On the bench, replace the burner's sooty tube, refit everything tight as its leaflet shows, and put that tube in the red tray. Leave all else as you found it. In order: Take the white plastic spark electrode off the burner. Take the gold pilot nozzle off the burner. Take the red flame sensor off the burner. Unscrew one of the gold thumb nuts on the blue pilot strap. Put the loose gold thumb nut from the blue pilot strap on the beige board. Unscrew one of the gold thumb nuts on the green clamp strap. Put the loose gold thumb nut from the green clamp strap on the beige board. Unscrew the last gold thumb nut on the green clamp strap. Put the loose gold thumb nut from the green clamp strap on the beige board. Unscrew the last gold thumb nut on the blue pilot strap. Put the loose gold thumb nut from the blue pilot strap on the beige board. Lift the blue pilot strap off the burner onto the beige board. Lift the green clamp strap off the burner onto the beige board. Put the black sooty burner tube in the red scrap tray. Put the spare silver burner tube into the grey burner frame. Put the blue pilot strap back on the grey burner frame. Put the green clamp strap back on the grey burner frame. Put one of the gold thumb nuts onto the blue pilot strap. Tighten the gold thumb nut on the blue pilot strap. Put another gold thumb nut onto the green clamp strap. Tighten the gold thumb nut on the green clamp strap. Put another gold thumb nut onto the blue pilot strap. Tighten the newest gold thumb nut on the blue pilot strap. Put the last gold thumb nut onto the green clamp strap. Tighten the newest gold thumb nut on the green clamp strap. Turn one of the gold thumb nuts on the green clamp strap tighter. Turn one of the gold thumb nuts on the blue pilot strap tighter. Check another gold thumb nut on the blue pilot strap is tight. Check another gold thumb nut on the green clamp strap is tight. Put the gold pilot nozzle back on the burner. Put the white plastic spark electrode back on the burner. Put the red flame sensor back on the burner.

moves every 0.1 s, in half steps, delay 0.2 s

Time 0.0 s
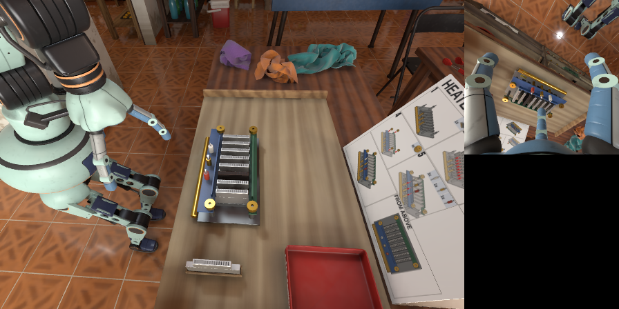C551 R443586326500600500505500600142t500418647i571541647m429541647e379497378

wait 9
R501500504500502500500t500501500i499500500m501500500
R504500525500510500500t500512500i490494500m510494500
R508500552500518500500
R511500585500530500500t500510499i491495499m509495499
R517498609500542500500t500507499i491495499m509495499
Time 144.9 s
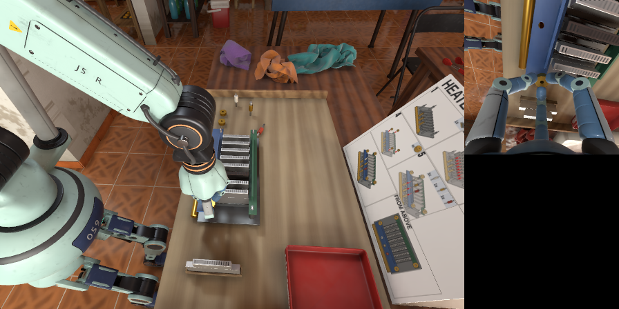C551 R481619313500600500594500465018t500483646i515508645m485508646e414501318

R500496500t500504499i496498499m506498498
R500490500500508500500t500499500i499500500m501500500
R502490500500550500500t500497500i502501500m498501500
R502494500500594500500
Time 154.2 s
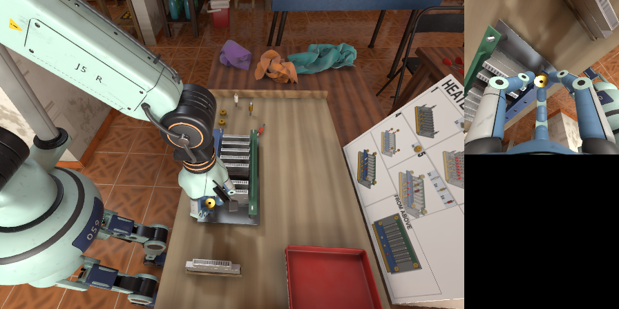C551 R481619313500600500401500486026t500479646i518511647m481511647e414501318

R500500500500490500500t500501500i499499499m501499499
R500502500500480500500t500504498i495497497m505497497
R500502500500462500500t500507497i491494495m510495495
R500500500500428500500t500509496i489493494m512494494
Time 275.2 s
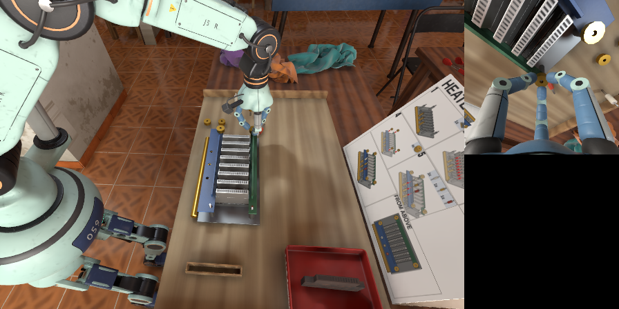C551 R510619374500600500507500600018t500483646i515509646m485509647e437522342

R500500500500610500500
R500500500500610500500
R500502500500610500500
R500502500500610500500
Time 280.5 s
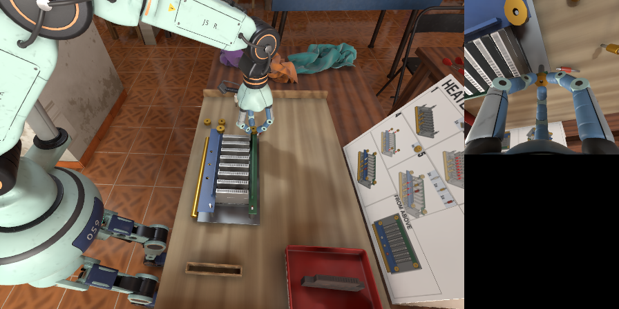C551 R510619374500600500577500564019t500483646i515509646m485509647e437522342

R480464513500486500500t500495500i505503500m495503500
R459466528500470500500t500495500
R433474545500454500500m497501500
R413486558500440502500
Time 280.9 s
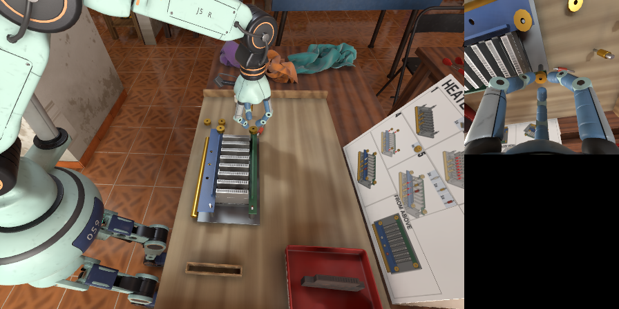C551 R507613376501600500572500570026t500479646i518510646m482511646e435519342

R402496565499432502500
R403506567498430500500
R410524563500432500500
R422544552500436502500
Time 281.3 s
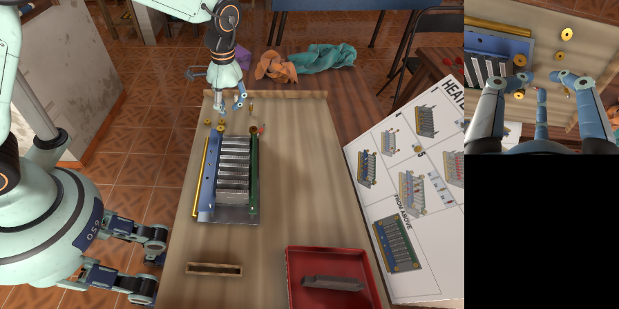C551 R488611388501600500533500594030t500477646i520511646m480512646e425511344

R447564535500446502500
R472572521500456502500
R489556507500476502500
R498532500
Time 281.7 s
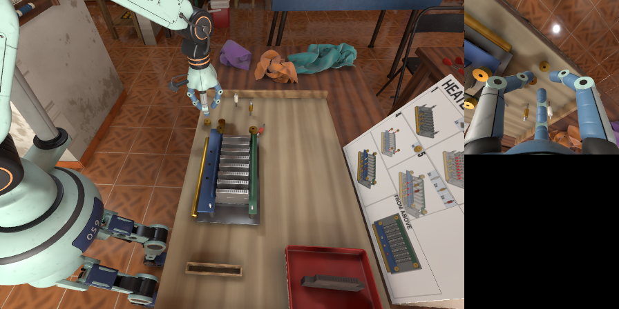C551 R473622398500600500488500599030t500477646i520512646m480512646e420510348

R500514500
hold
R500500500
hold
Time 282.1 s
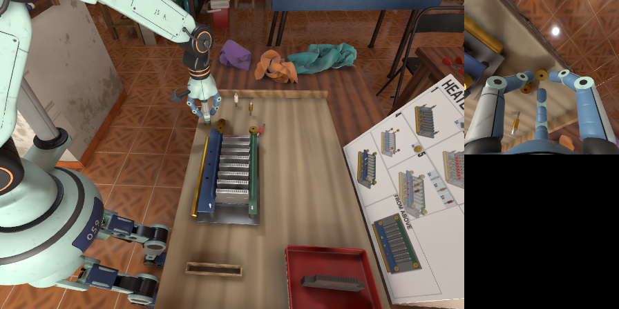C551 R473628399500600500482500598030t500477646i520512646m480512646e423513351

hold
R500508500
R500518500
R500524498
R500524498
R500514500
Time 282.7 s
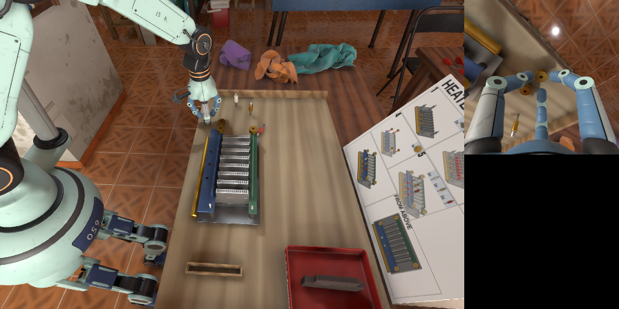C551 R473630399500600500482500598030t500477646i520512646m480512646e424513352

hold
R500500500
hold
Rt500504500i497498500m504498500
hold
Rm504498500
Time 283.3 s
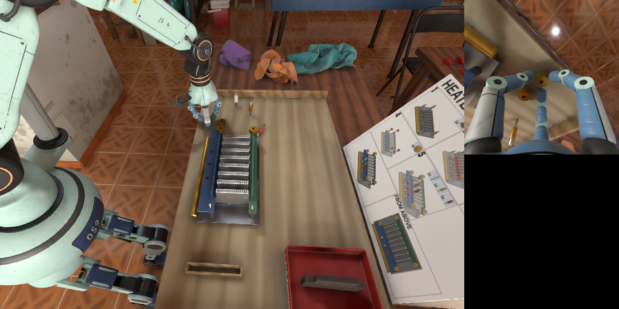C551 R473633399500600500482500598030t500477646i520512646m480512646e425515352

Rt500504500i497498500m504497500
Ri497498500m504497500
Rt500499500i496498500m500499500
Rt500502499i497498499m504498498
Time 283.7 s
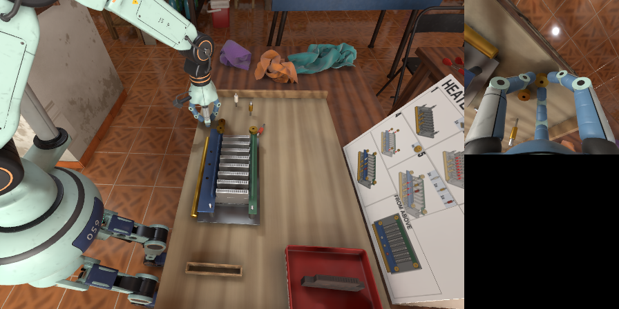C551 R473633399500600500482500598021t500481647i517509646m484509647e425515352

Rt500506497i493496496m508495495
hold
hold
Rm507496497
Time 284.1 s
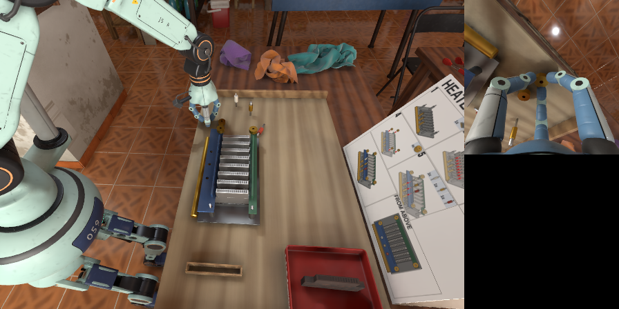C551 R473633399500600500482500598020t500481646i516509646m485508646e425515352

hold
hold
R500472500
R501442498500498500500
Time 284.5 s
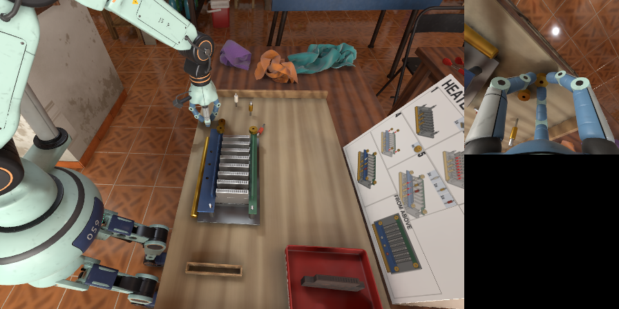C551 R473633399500600500482500598020t500482646i516508646m485508646e425515352

R501418487500486500500
R502410473500476500500
R505428445500470500500
R509454416500468500500t500507497i493496496m509495495
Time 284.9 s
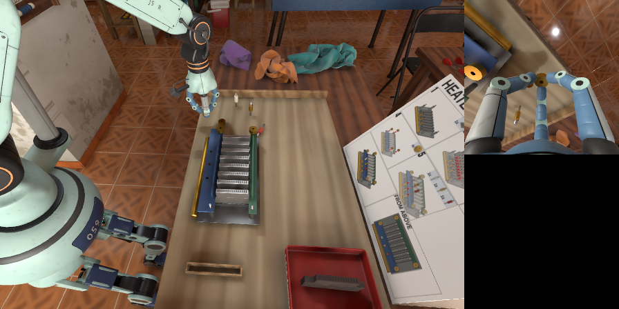C551 R473617396500600500473500596019t500482646i516508646m485508646e418508346

R512478396498464500500i491496496m510494495
R514494386498460500500t500508497m511494495
R512500380498460500500m510494495
R512500378498460500500i491495496
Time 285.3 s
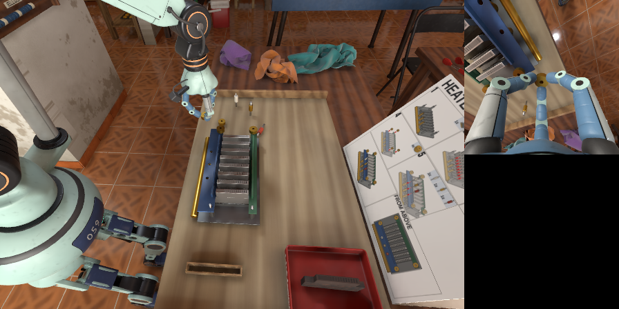C551 R475611378500600500451500587019t500482646i515508646m485508646e414503337

R512500380498458500500
R512500380498458500500
R512500380498458499500
R512500380498460499500
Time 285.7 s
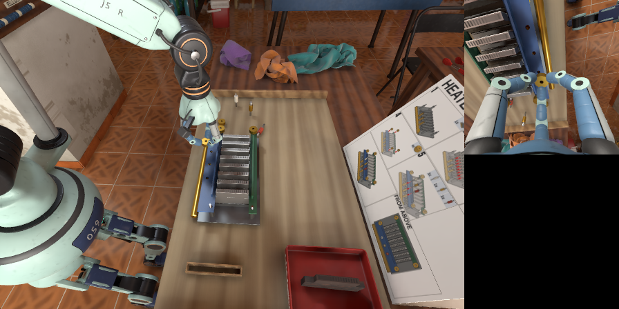C551 R477611351500600501426499568019t500482646i516508646m485508646e410500328

R513502382498462500500
R514504386498466500500
R511512407498472499500
R507520435498480499500
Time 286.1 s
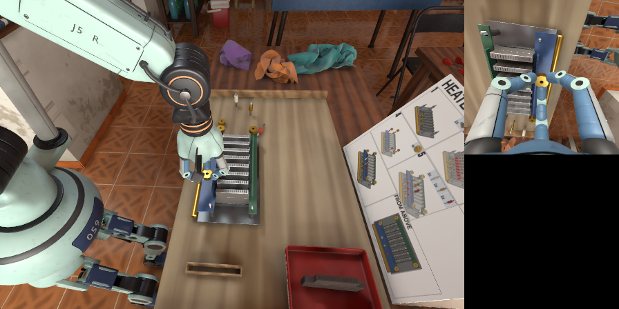C551 R480611325500600501410499543019t500482646i516508646m485508646e408499321

R504522464496490501500
R503518489t500506498i492497497m508495496
R502510500t500505498i493497497m507495496
Ri494498497m507496497
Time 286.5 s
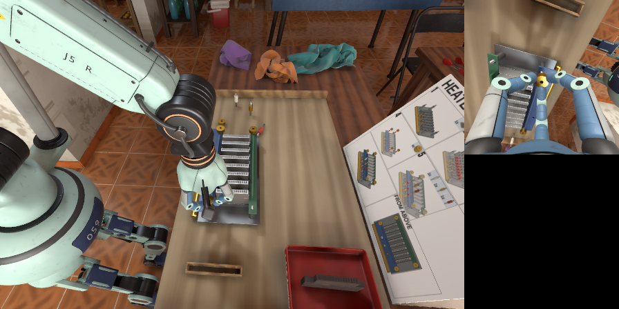C551 R481615313500600500405500531019t500482646i516508646m485508646e412501318

hold
Ri494497497
hold
R499502502
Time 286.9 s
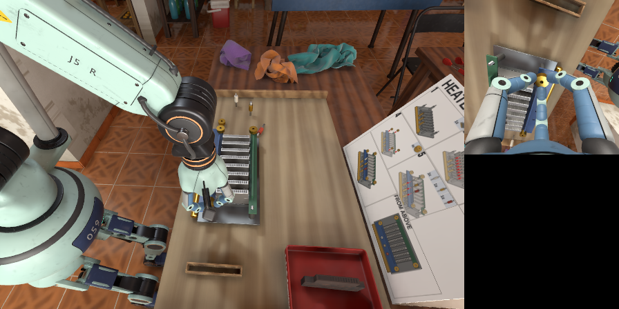C551 R481616313500600500405500532019t500482646i516509646m485509646e412501318

R497504503
R499506502
R500508502
R500510500
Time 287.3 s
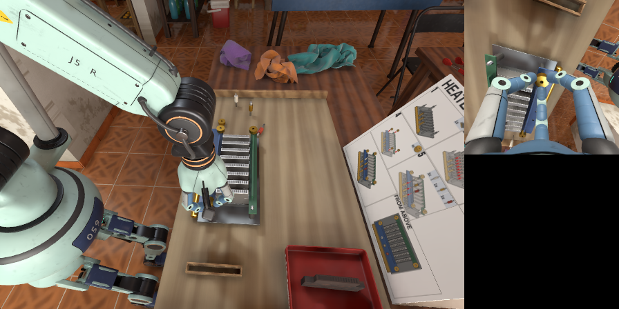C551 R481616313500600500405500532019t500482646i516509646m485509646e412501318

R500512500
R500510500
hold
hold
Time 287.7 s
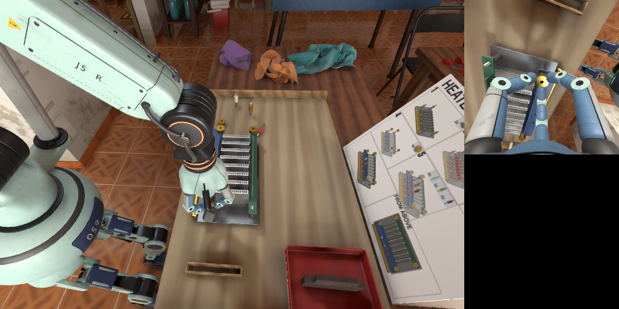C551 R481619313500600500405500532019t500482646i516509646m485509647e413501318

R500502500502544500500
R500502500502592500500m508495496
R500502500500608500500i492498497m508494496
R500502500500610500500t500506497i491497496m509493495
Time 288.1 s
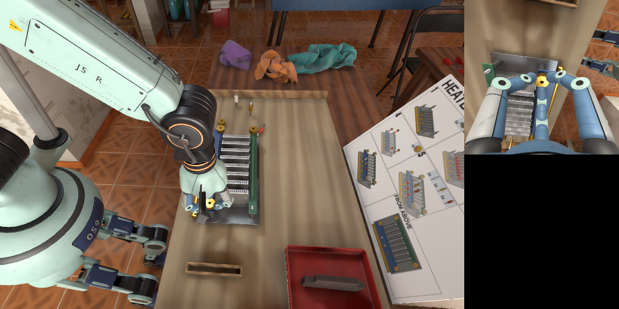C551 R481619313500600500421500561019t500482646i516508646m485509646e414501318

R500502500500608500500t500507497i490497496m510492495
R500502500500608500500
R500502500500610500500t500507497
R500502500500612500500
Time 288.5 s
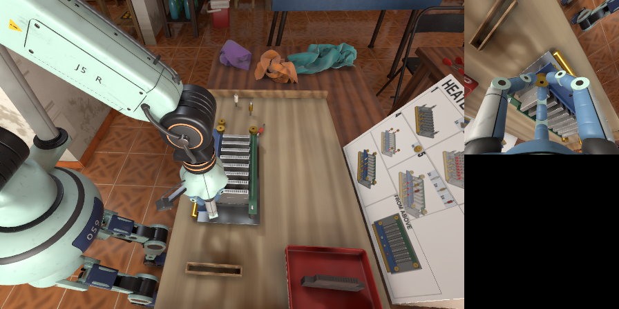C551 R481619313500600500481500598019t500482646i516508646m486509646e414501318

R500502500502610500500
R500502500502608500500
R498502500500608500500
R498502500500610500500
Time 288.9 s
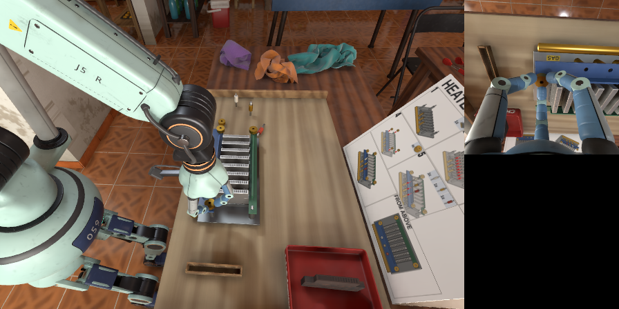C551 R481619313500600500560500580019t500482646i516508646m486509646e414501318

R500502500500610500500
R500502500502612500500
R500502500502610500500
R500502500500610500500
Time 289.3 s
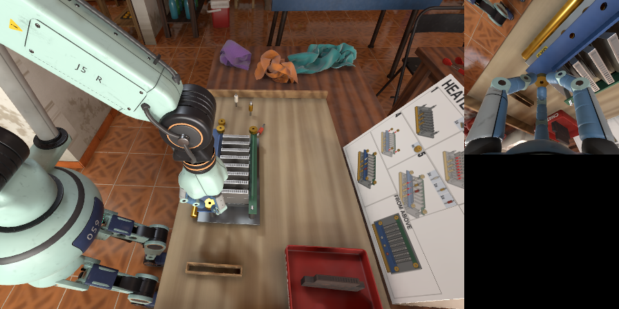C551 R481619313500600500600500509019t500482646i515508646m485509647e414501318

R500502500500608500500
R500502500500610500500
R500502500502610500500
R500502500502610500500i490498496m510492494
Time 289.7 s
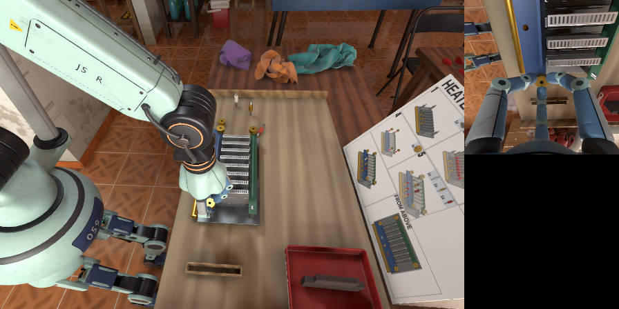C551 R481619313500600500574500433019t500482646i516508646m485509647e414501318

R500500500500610500500
R500502500500610500500
R500502500500608500500
R500500500500610500500
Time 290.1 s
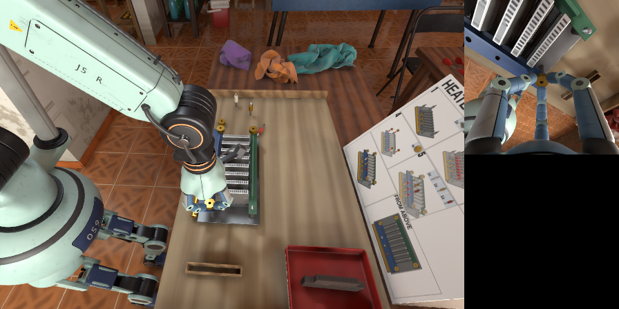C551 R481619313500600500499500400019t500482646i515509646m485509646e414501318

R500502500500608500500
R500502500500608498500
R500500500500608500500
R500500500500604500500
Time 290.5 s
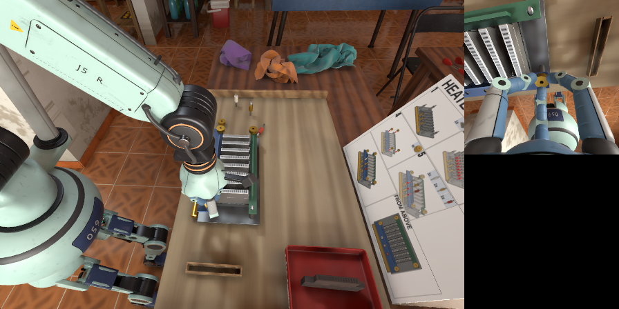C551 R481619313500600500426500433019t500482646i515509646m485508646e414501318

R500502500500564500500
R500500500500522500500
hold
hold
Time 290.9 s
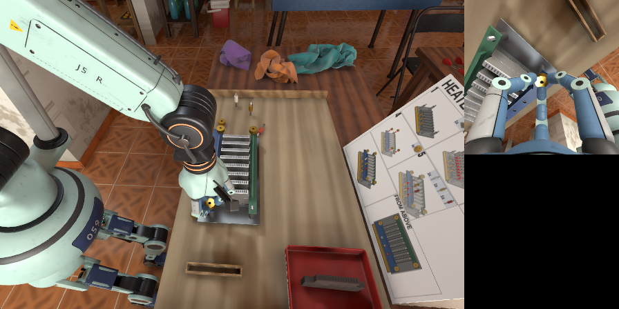C551 R481619313500600500401500486019t500482646i515509646m485508646e414501318

R500496500t500505498i493498498m508494496
R500492500500492500500t500502499i498499499m503498499
R500490500500452500500t500499500i501501500m499501500
R500492500500408500500t500497500i503501500m498502500
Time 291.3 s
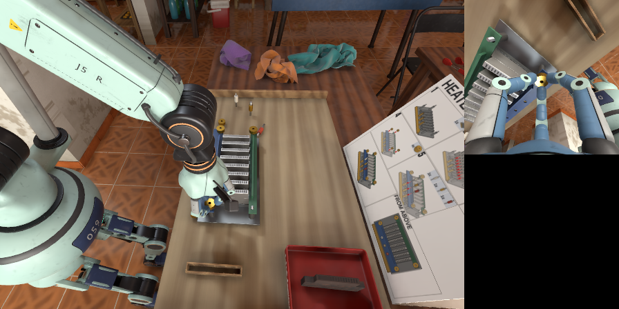C551 R481619313500600500401500486018t500483646i515509646m485508646e414501318

R500496500500388500500m495503501
R500500500500384500500t500497501
R500500500500384500500i502501501
R500500500500384500500m499501500
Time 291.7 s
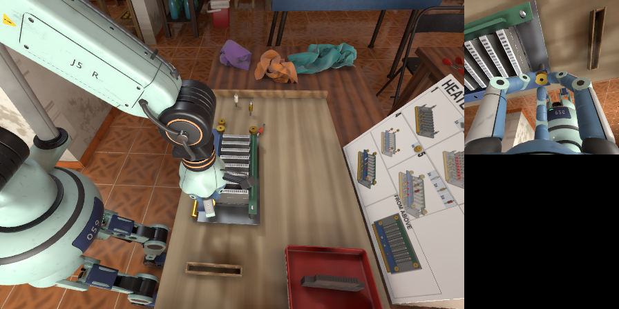C551 R481617313500600500432500427023t500480646i517509646m483510647e413501318

R500500500500384500500
R500500500500384500500
R500500500500384500500
R500500500498386500500
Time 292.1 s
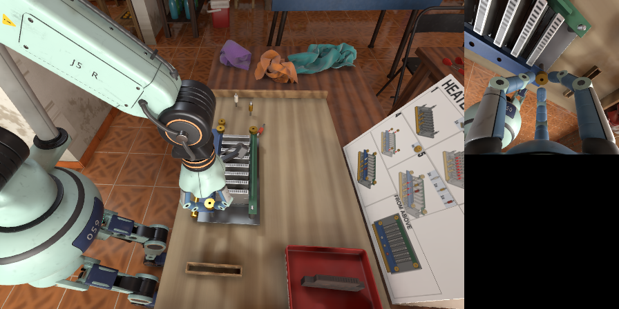C551 R481617313500600500525500403026t500479646i518510646m482511647e412501318

R500500500498386500500
R500500500500384500500
R500500500500384502500
R500500500500382500500
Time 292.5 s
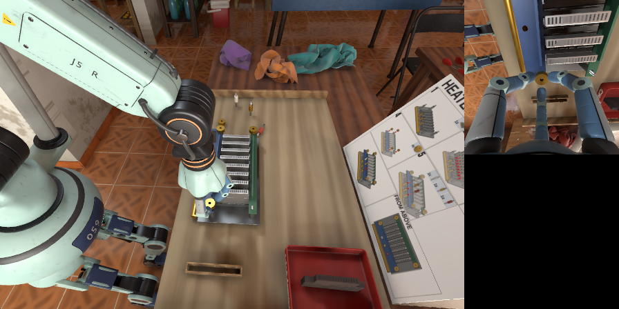C551 R481617313500600500585500447026t500479646i518510646m482511647e412501318

R500500500500384500500
R500500500498384500500
R500500500498384500500
R500500500500384500500
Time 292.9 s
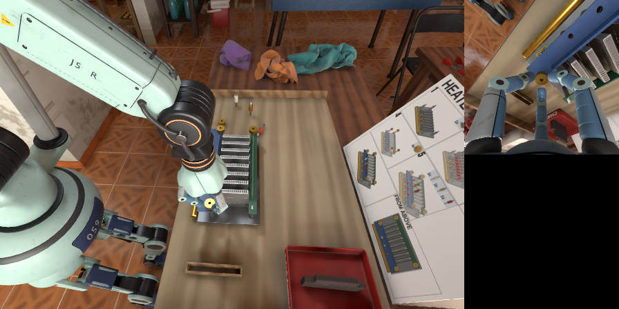C551 R481617313500600500591500542026t500479646i518510646m482511647e412501318

R500500500500384500500
R500502500498384500500
R500504500498384500500
R500508500500392500500
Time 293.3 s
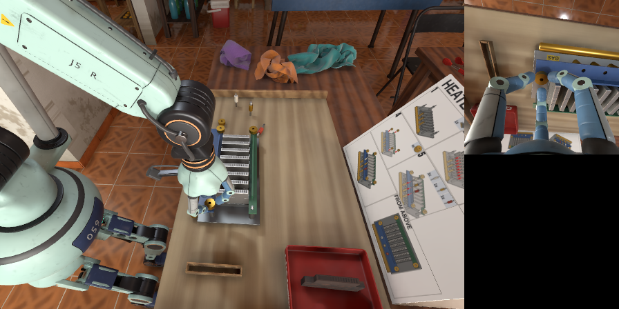C551 R481617313500600500525500597026t500479646i518510646m482511647e412501318

R500508500500434500500
R500506500500478500500
hold
hold
